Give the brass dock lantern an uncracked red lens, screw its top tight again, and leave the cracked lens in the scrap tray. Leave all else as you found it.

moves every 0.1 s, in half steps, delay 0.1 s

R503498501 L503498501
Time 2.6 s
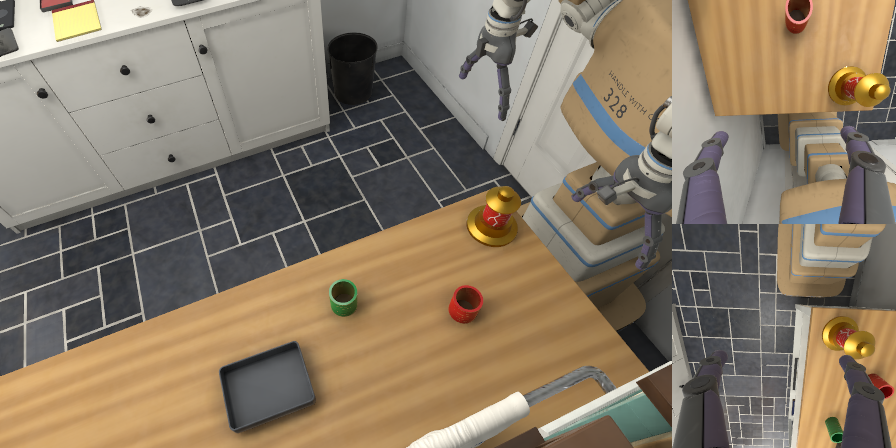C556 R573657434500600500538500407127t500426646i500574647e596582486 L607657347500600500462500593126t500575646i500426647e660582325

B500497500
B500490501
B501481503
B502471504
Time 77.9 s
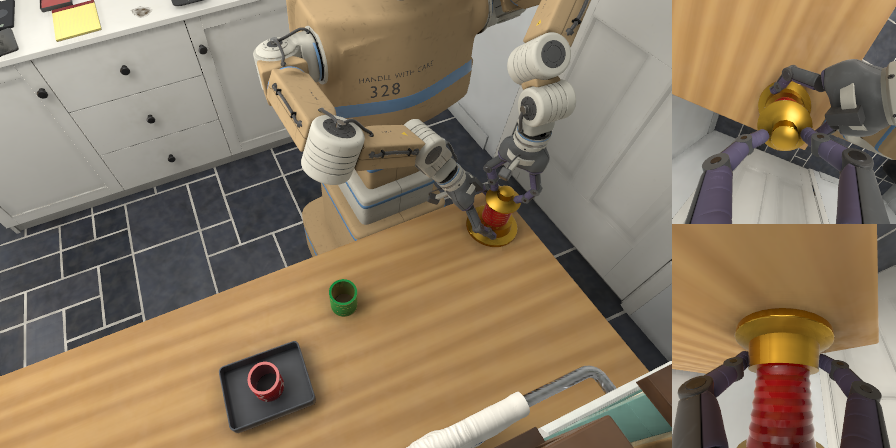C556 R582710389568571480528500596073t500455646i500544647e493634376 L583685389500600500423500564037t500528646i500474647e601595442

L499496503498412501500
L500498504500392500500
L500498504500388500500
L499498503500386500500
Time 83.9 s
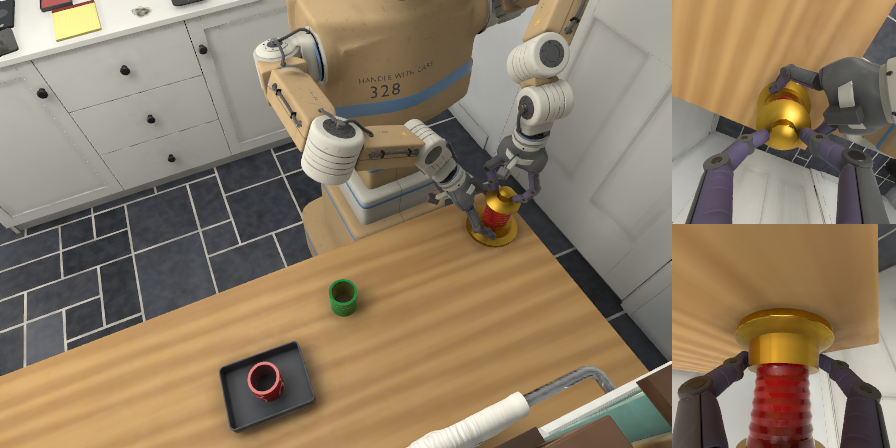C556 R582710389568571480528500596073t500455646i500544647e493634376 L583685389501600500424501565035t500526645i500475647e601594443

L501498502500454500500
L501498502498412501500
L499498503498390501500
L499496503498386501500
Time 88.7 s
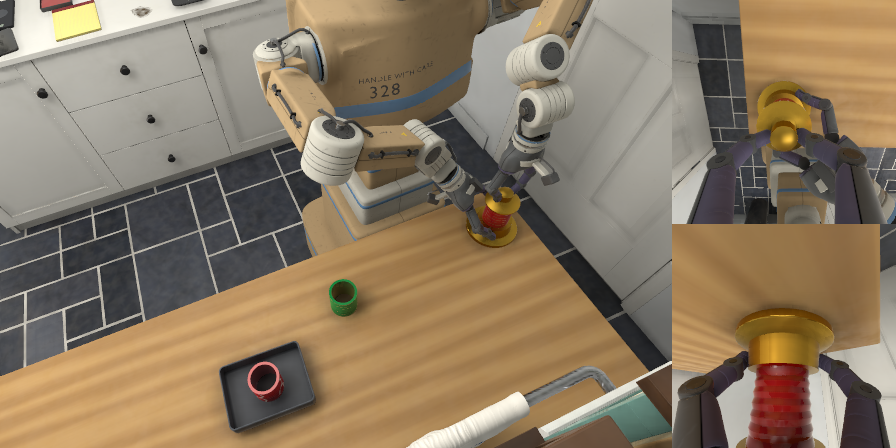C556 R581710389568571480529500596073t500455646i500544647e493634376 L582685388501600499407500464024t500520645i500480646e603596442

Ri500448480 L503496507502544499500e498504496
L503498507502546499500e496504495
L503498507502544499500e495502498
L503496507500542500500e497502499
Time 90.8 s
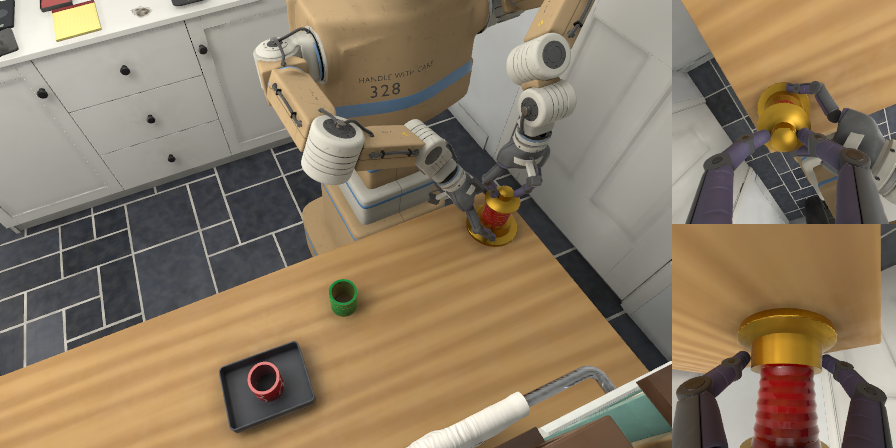C556 R582710389568571480529500596083t500451646i500550646e493634376 L583684388500600500400500501033t500525646i500476646e603596442

R455474517t500495500i500506500 L521424525i500494500
R433460521i500501500 L536430538
R418452519i500498500 L547446546
R418444515e438444496 L544462541
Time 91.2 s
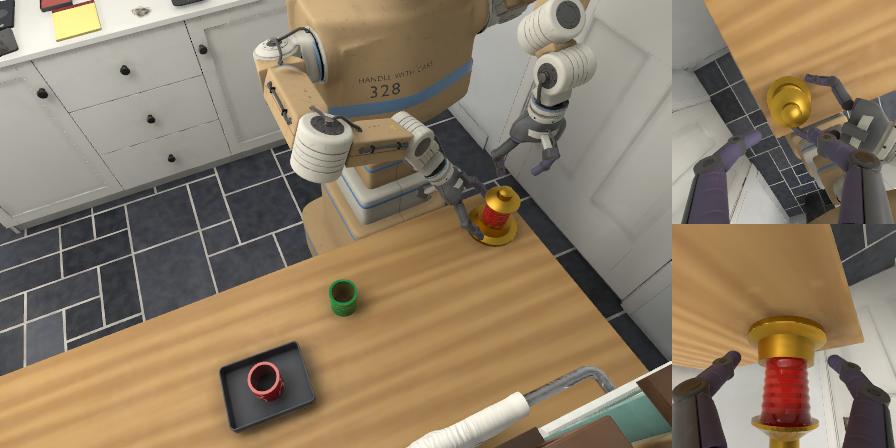C556 R573705391568571479529500596102t500442646i500559646e487629374 L587670393500600499400500500053t500535646i500466646e605588449

R422436509e433434503 L533474533
R437444504 L518486518
R457460503
R476478501
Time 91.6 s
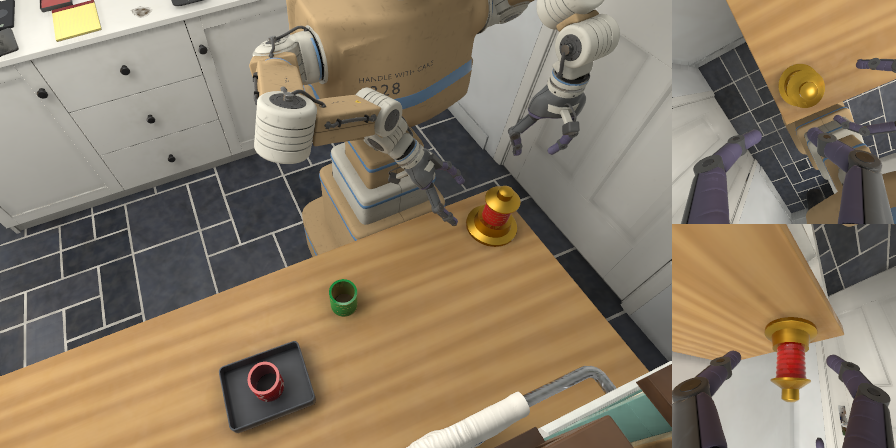C556 R557694393568570479529500596100t500442646i500558646e474618374 L594664399500600499400500500053t500535646i500466646e611583456

hold
hold
hold
R500496504
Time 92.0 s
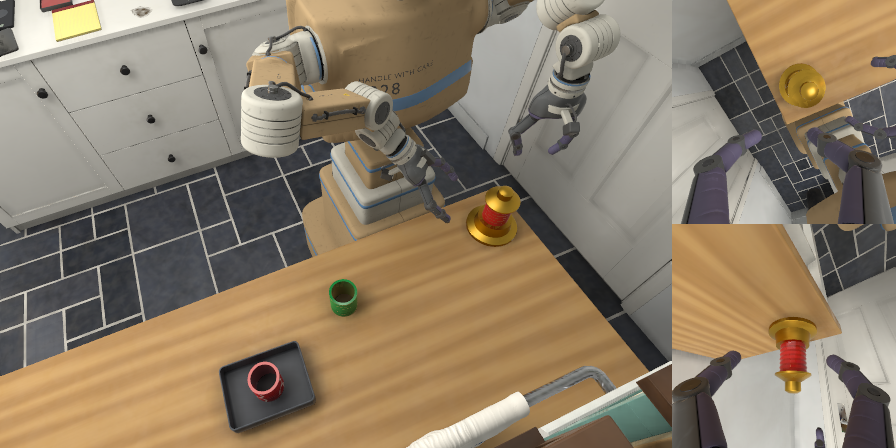C556 R554692393568571480529500596100t500442646i500558646e470615375 L594664399500600499400500500053t500535646i500466646e611584456

hold
hold
hold
hold
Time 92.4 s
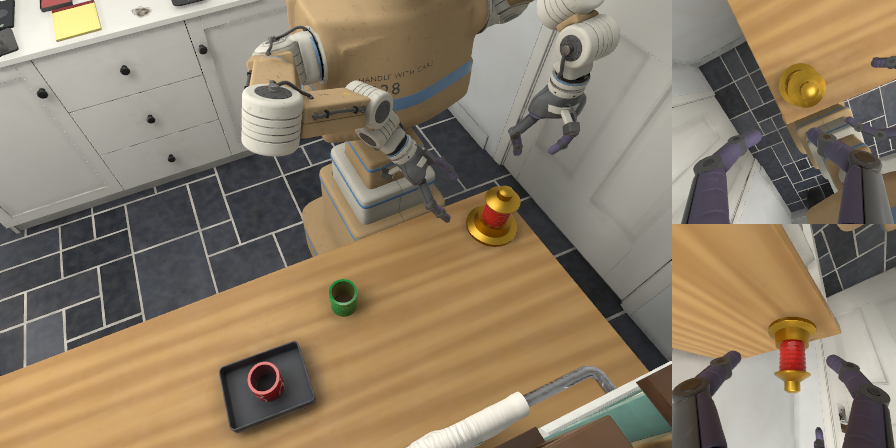C556 R554691393568571479529500596100t500442646i500558646e470615375 L594664399500600499400500500053t500535646i500466646e610584456

hold
hold
hold
hold
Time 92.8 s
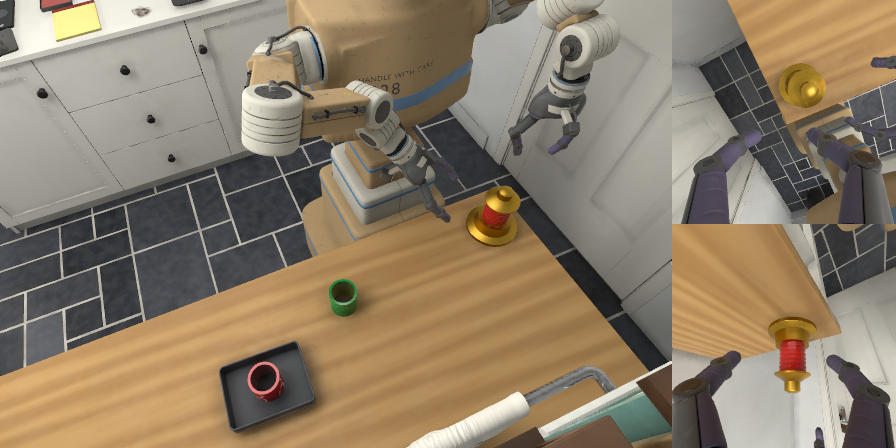C556 R554691393568571479529500596100t500442646i500558646e470615375 L594664399500600499400500500053t500535646i500466646e610584456

hold
hold
hold
hold
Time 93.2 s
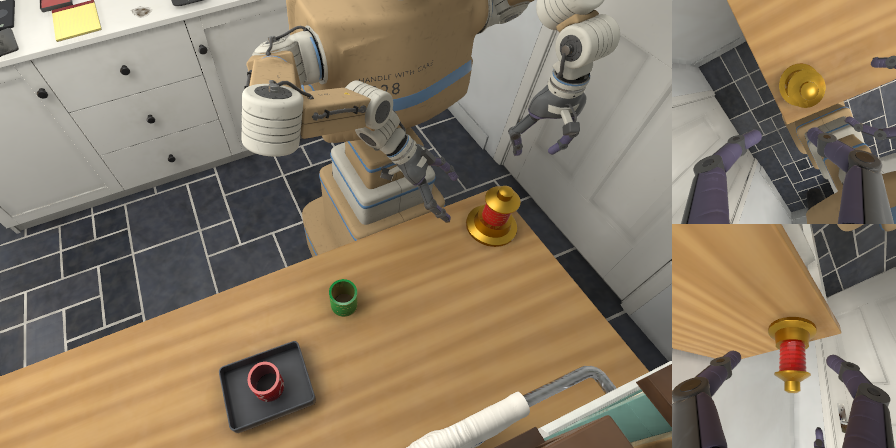C556 R554691393568571479529500596100t500442646i500558646e470615375 L594664399500600499400500500053t500535646i500466646e610584456

done
